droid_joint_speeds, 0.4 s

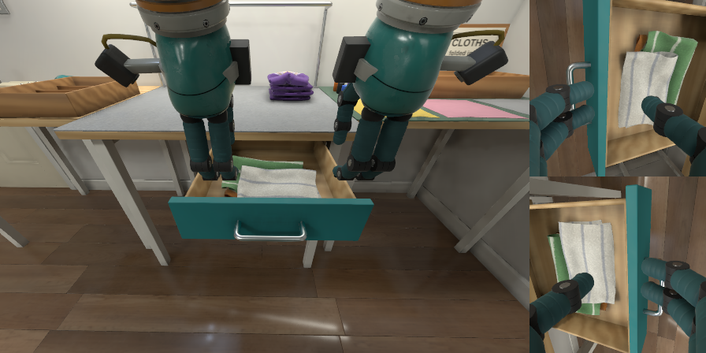R joints 92 56 -75 134 58 -90 -81, 417 -109 859, 38 -1 -93, -93 1 -38, 40, tips 0 -29 145, 12 28 146, -12 28 146. L joints 96 46 -78 128 -121 91 103, 419 54 857, 39 -1 -92, 92 -1 39, 40, tips 0 29 146, 12 -28 146, -12 -28 147. Torso joints 426. Base. Head 0 35. Camera 186 0 978, 82 0 -57, 0 -100 0

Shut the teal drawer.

[0.01, 0.00, 0.00, 0.05, -0.01, -0.03, 0.04, 0.67, 0.000, 0.000, 0.000, 0.000, 0.000, 0.000, 0.000, 0.000, 0.000, 0.01, 0.00, 0.00, 0.04, 0.00, 0.03, 0.04, 0.68, 0.000, 0.000, 0.000, 0.000, 0.000, 0.000, 0.000, 0.000, 0.000, 0.000, 0.007, 0.000, -0.001, 0.00, 0.00]
